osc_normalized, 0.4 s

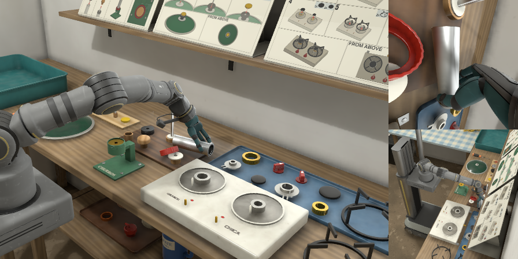R 650 -114 861, -4 -70 -71, 85 35 -39, 30, tips 23 18 104, 17 62 105, 2 60 104. Base. Camera -252 -895 1499, 66 61 -43, 69 -73 2

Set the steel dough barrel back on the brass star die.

[-0.036, 0.015, 0.080, 0.157, 0.038, -0.007, 0.63, 0.000, 0.000, 0.000, 0.000, 0.000, 0.000, 0.000, 0.000, 0.000, 0.000, 0.000, 0.000]
